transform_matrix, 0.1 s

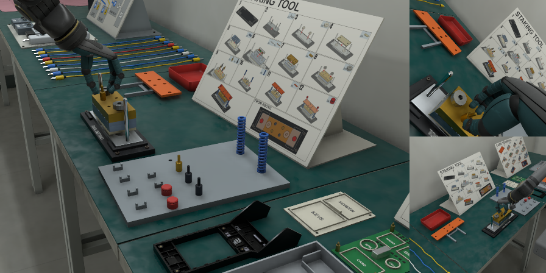R 422 73 101, 2 -1 -100, 100 -1 2, 18, tips 13 24 105, 18 54 105, 3 54 106. Base. Camera 176 -869 434, 42 81 -42, 89 -46 1
matrix: 0.009 1.000 0.017 0.422 1.000 -0.009 -0.014 0.073 -0.013 0.017 -1.000 0.101; gripper: 0.018; thumb: 0.013 0.024 0.105; index: 0.018 0.054 0.105; middle: 0.003 0.054 0.106
base: 0.000 0.000 0.000

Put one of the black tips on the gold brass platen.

matrix: -0.025 1.000 0.009 0.429 1.000 0.025 -0.011 0.035 -0.012 0.009 -1.000 0.130; gripper: 0.021; thumb: 0.013 0.023 0.105; index: 0.018 0.056 0.105; middle: 0.003 0.056 0.106
